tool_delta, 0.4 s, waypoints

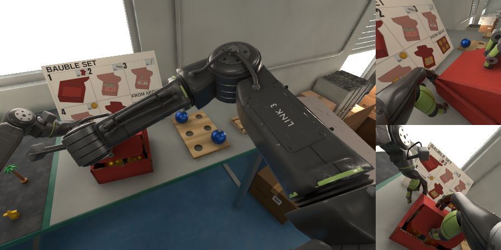R -234 395 356, -8 96 27, -27 -28 92, 56, tips 15 11 125, 24 82 125, 6 82 125, -10 40 66, -21 39 60. L -334 485 436, 48 86 -14, -26 -1 -97, 56, tips 15 -12 124, 24 -82 125, 7 -82 125, -10 -40 66, -22 -39 60. Base. Camera 534, 0 67 74, 100 0 0

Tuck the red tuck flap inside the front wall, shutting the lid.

R499501504497500500485t501505500i499500500m501499500r500500500l499500500 L500500500500500500499t500499501i500504500m499499501r500500500l500500500 B500500500
